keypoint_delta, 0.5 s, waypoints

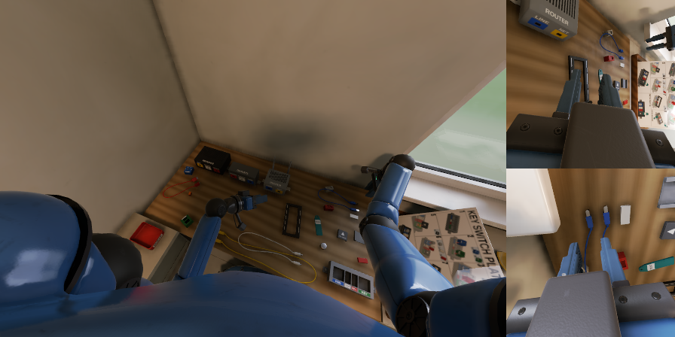R 569 736 394, -1 100 0, -27 0 -96, 29. L 36 672 328, 74 52 43, 67 -64 -37, 27. Base. Camera 890, 0 81 59, 100 0 0

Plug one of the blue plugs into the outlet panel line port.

R502603500500501501501501501 L500594500499499499499499499 B500500500
